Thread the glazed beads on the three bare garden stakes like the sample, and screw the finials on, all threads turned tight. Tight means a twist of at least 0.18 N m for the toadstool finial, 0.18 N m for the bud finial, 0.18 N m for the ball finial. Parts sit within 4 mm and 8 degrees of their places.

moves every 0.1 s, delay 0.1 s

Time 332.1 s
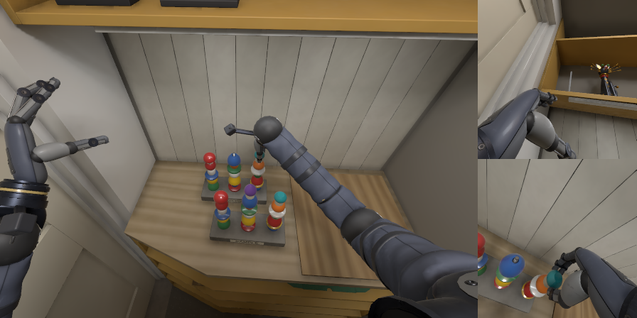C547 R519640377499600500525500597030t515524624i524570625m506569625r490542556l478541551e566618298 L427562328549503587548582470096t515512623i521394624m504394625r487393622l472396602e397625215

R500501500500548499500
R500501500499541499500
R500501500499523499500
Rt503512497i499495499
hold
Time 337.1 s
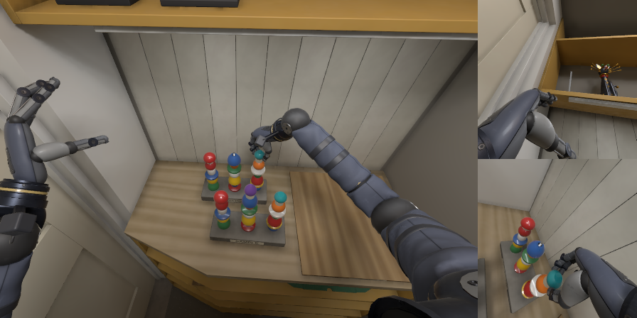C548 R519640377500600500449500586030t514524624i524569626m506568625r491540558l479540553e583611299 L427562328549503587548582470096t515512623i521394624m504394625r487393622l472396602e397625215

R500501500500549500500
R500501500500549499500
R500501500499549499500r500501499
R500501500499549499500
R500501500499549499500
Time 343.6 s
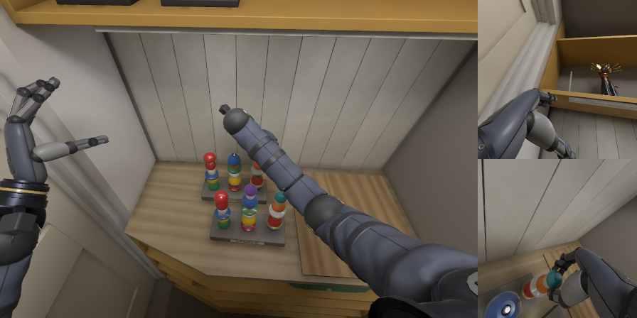C547 R519640377500600501585500553030t514523624i524569626m506568624r490542556l478542550e548614304 L427562328549503587548582470096t515512623i521394624m504394625r487393622l472396602e397625215

R499501501500495500500t501502500i500499500m500499500r500501500
R500500501500478500500t500499500i500501500m500501500r500499500
R500500501499460500500t500498500i500502500m500502500r500499500
R500501501499452500500t500497500i500503500m500504500e548504491
R501500500500450500500t500496500i500505500m500505500l500500501
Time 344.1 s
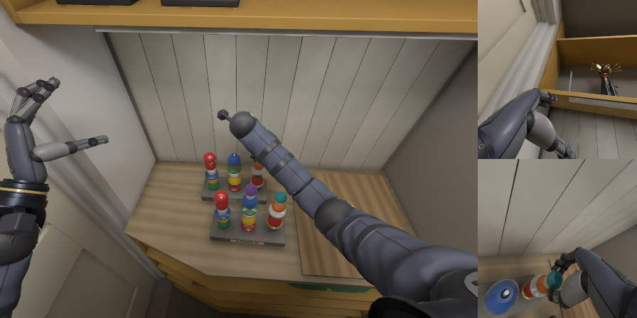C548 R519640377500600500563500578033t515521625i524570626m506570625r490542556l478542550e557616302 L427562328549503587548582470096t515512623i521394624m504394625r487393622l472396602e398625215

R501500500500450501500r500499504l500499503
R500500500500451501500l501497504
R500499500500451501500r500499507l500499504
R500500500499450501500l500499502
R500500501499450501500m501501501r500500504l500500502
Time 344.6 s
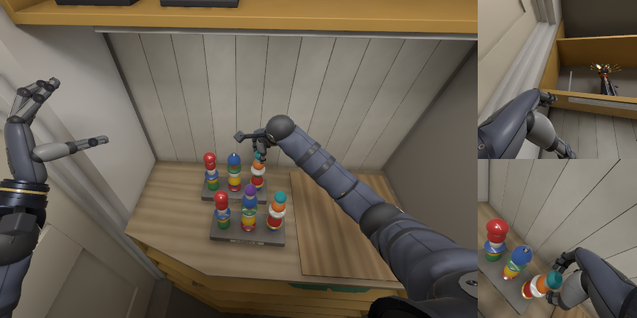C548 R518640377501600500474500597042t514518625i524575626m506574625r490541561l478540554e580613299 L427562328549503587548582470096t515512623i521394624m504394625r487393622l472396602e397625215

R500500501500451501500t500501500
R500499501500451501500m500501500r500500502l501500502
R500499501500451501500
R499499501500451501500l500500502
R499499501500451501500l500500502
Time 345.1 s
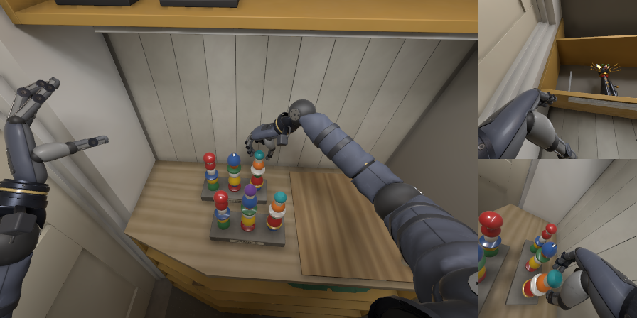C548 R518640378501600500407501536042t515518625i524575626m506575625r490540565l479539557e583603306 L427562328549503587548582470096t515512623i521394624m504394625r487393622l472396602e397625215

R498499500500451500500
R499499500500452500500
R499499500500460500500
R500500500500469500500
R501501499500473500500
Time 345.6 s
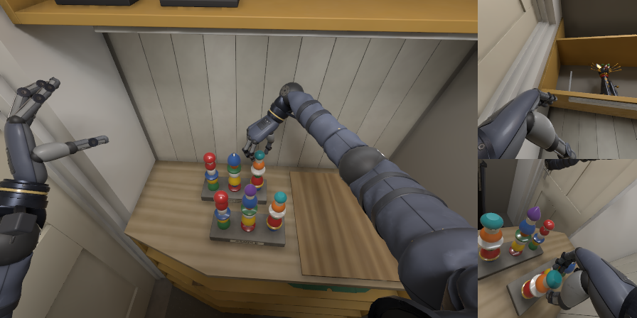C548 R518640378500600500413500451042t515519625i524575626m506576625r490540566l479539559e563589320 L427563328549503587548582470096t515512623i521394624m504394625r487393622l472396602e398625215

R501500499500478500500
R500500500500488499500
R500500500
hold
hold
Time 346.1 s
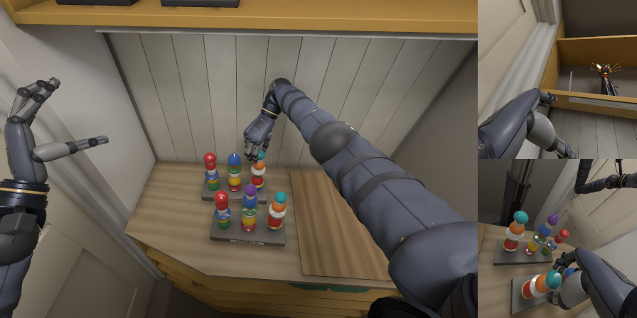C548 R518640378500600500433500426042t515519625i524575626m506576625r490540566l479539559e548579324 L427563328549503587548582470096t515512623i521394624m504394625r487393622l472396602e398625215

hold
R500500500500502500500t500503500i500496500m500498500
R500500500500503500500t500512500i500488500m500489500
R501500500500503500500i500491500m500488500
R501500500500505500500t500501500i499493500m500495500
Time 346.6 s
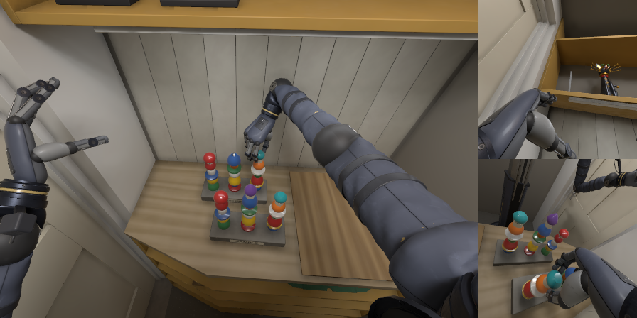C548 R518640377500600500431500428034t515522625i524571626m506572625r490540566l479539559e550580324 L427562328549503587548582470096t515512623i521394624m504394625r487393622l472396602e398625215

R500501500501516500500t501504498i499495498m500500499
R501501501501528500500t502510497i499493498m500498498r500500499l500500499
R502501501500534501500t502516497i499493498m500497499r500500497l500500497
R501501501500540501500t502515497i498492498m500495499l501500497
R501501500500546500500t502513497i498491498r500500497e545527474
